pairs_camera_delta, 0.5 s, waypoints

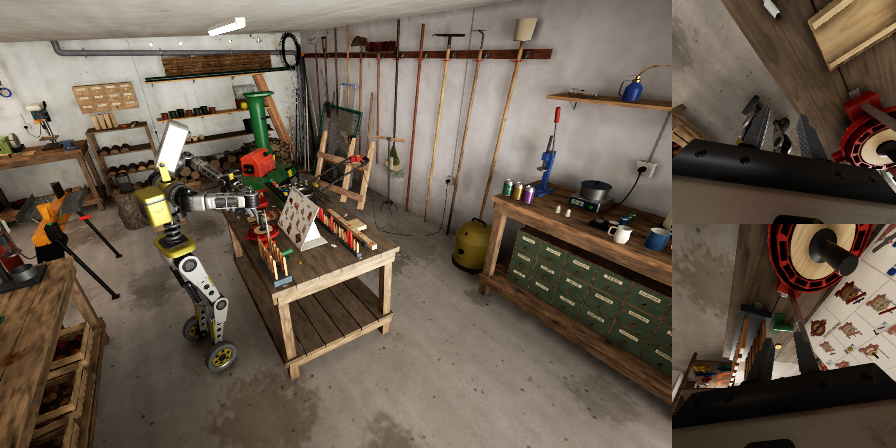R -503 -63 1977, 44 84 31, 40 -49 77, 28. L -736 -103 2257, 4 88 48, 95 11 -28, 38. Base. Camera 1878, -5 -87 -48

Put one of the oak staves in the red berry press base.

R: position x=+59 y=+50 z=-80 rotation rx=+11.8 ry=+15.0 rz=+25.4 | L: position x=+0 y=-1 z=+0 | base forward=+0 left=+0 turn_left=+0.0
